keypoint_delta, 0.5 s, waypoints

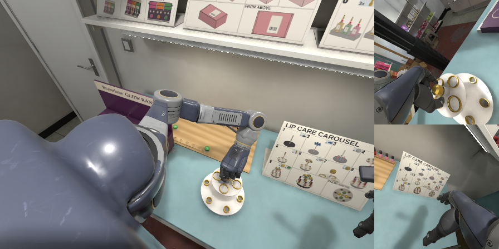R 418 412 111, 0 100 0, 77 0 63, 96, tips 15 -12 123, 21 106 124, 4 106 125, -13 107 122, -28 104 102. L 162 591 297, 11 98 -15, 69 3 72, 22, tips 15 -21 124, 15 -73 125, 6 -43 67, -10 -42 58, -22 -41 53. Base. Head 51 46. Camera 788, 0 72 70, 100 0 0

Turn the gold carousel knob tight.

R499499500500501500500500500 L496499480462501554547501525t501502501i500499500m500500506r500501506l501502506 B500500500
